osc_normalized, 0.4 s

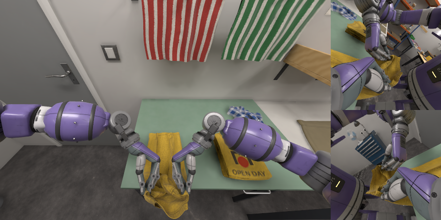R 218 -59 959, -92 0 -40, 15 93 -34, 0, tips 16 39 126, 23 51 126, 7 51 126, -13 47 121. L 218 55 959, -92 1 -40, -14 93 34, 0, tips 15 -37 126, 22 -51 126, 5 -50 125, -13 -47 122. Base. Head 0 45. Camera 150 0 1359, 71 0 -71, 0 -100 0

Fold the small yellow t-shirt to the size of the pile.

[-0.096, 0.000, 0.066, 0.001, 0.188, 0.000, 1.00, 0.000, 0.000, 0.000, 0.000, 0.000, 0.000, 0.000, 0.000, 0.000, 0.000, 0.000, 0.000, -0.094, -0.001, 0.061, -0.005, 0.188, 0.001, 0.99, 0.000, 0.000, 0.000, 0.000, 0.000, 0.000, 0.000, 0.000, 0.000, 0.000, 0.000, 0.000, 0.000, 0.000, 0.000, 0.000, 0.000]
